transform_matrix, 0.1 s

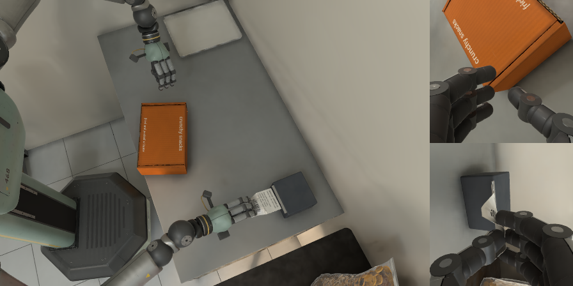R 721 -137 885, 91 28 -32, 30 11 95, 0, tips 0 -5 144, 23 4 145, 0 9 147, -23 3 145. L 482 332 913, 12 -65 -75, -53 59 -60, 13, tips 0 16 145, 23 -15 146, 0 -15 147, -23 -15 147. Base. Camera 593 -325 1929, 4 37 -93, 99 -11 0
right matrix: -0.297 0.300 0.906 0.721 0.955 0.105 0.278 -0.137 -0.012 0.948 -0.318 0.885; gripper: 0.000; thumb: 0.000 -0.005 0.144; index: 0.023 0.004 0.145; middle: 0.000 0.009 0.147; ring: -0.023 0.003 0.145
left matrix: -0.839 -0.532 0.118 0.482 -0.469 0.595 -0.653 0.332 0.277 -0.603 -0.748 0.913; gripper: 0.013; thumb: 0.000 0.016 0.145; index: 0.023 -0.015 0.146; middle: 0.000 -0.015 0.147; ring: -0.023 -0.015 0.147
base: 0.000 0.000 0.000

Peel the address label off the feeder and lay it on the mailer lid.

right matrix: -0.401 0.288 0.870 0.690 0.916 0.138 0.376 -0.119 -0.012 0.948 -0.319 0.894; thumb: 0.000 0.000 0.142; middle: 0.000 0.001 0.144
left matrix: -0.839 -0.532 0.117 0.482 -0.469 0.596 -0.652 0.332 0.277 -0.602 -0.749 0.913; thumb: 0.000 0.017 0.145
